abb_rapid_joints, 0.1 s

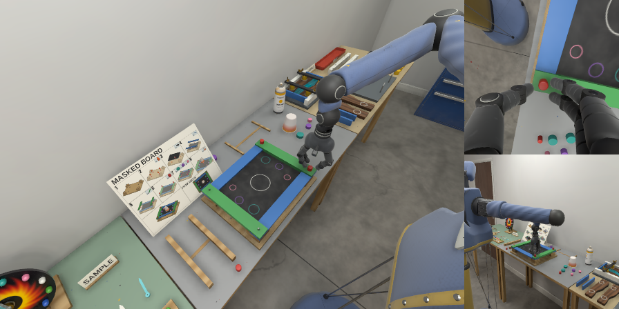R joints 85 76 -104 135 -78 -14 147, 459 -420 1009, 0 0 -100, 100 1 0, 30, tips 0 -27 177, 15 25 178, -15 26 178. Torso joints 884. Base. Camera 375 257 1773, 41 -53 -74, -83 -55 -7
MoveAbsJ [85.0,75.9,-103.6,135.0,-77.7,-14.0,147.4], vmax, fine, tool0;
g_MoveTo 29.6;
Set_thumb [0.0,-26.6,176.6];
Set_index [15.2,25.2,178.2];
Set_middle [-15.2,25.7,178.4];
Set_torso [884.1];
Set_base [0.0,0.0,0.0];

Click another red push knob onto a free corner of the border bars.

MoveAbsJ [85.8,77.8,-102.6,134.7,-78.8,-12.6,139.6], vmax, fine, tool0;
g_MoveTo 30.3;
Set_thumb [0.0,-27.0,176.7];
Set_index [15.2,25.8,178.4];
